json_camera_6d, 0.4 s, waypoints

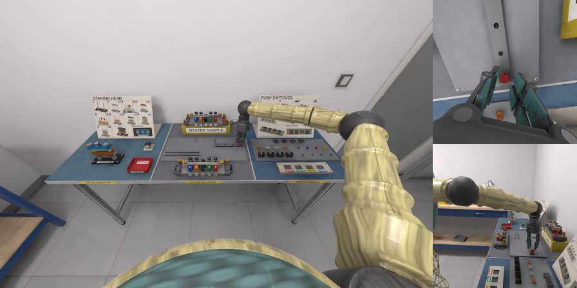R 164 -32 968, 0 74 67, 42 -61 67, 30. Head -10 42. Camera 682, 0 -74 -67
{"arm": {"position": [0.164, -0.032, 0.968], "rotation": [-0.907, -0.283, 0.312, 0.421, -0.613, 0.669], "gripper": 0.030}, "head": [-0.169, 0.733]}

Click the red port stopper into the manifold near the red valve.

{"arm": {"position": [0.163, -0.017, 0.982], "rotation": [-0.907, -0.282, 0.312, 0.420, -0.613, 0.669], "gripper": 0.030}, "head": [-0.169, 0.733]}
